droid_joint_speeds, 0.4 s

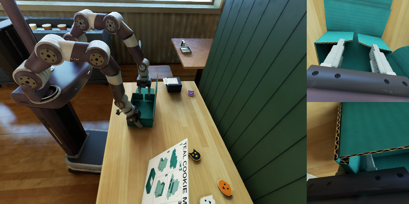R joints -13 49 36 89 13 -20 -2, 492 -106 801, 44 2 -90, -3 100 1, 17. L joints -8 42 35 75 0 27 -84, 488 132 863, 2 -1 -100, 100 -1 2, 56. Torso joints 763. Base. Camera 598 -668 1545, -4 72 -69, 100 9 3

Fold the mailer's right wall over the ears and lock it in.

[0.01, -0.09, 0.00, 0.07, -0.03, 0.03, 0.01, 0.91, 0.00, -0.01, 0.00, 0.01, 0.00, -0.01, 0.00, 0.40, 0.000, 0.000, 0.000, 0.000]
